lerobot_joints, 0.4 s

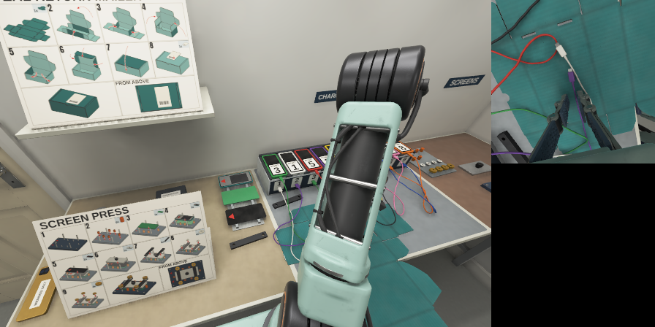R joints 31 36 -23 121 29 29 16, 292 -316 28, 0 0 -100, -100 3 0, 21. Torso joints 374. Base. Camera 2 114 699, 73 -19 -65, -25 -97 0
{"j1.pos": 30.9, "j2.pos": 36.1, "j3.pos": -22.9, "j4.pos": 120.6, "j5.pos": 28.9, "j6.pos": 28.7, "j7.pos": 16.1, "grip.pos": 15, "t1.pos": 374.1, "forward.pos": 0.0, "left.pos": 0.0, "turn_left.pos": 0.0}

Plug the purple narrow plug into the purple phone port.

{"j1.pos": 31.7, "j2.pos": 37.2, "j3.pos": -22.0, "j4.pos": 120.4, "j5.pos": 29.6, "j6.pos": 27.8, "j7.pos": 15.5, "grip.pos": 15, "t1.pos": 374.0, "forward.pos": 0.2, "left.pos": 0.0, "turn_left.pos": 0.0}
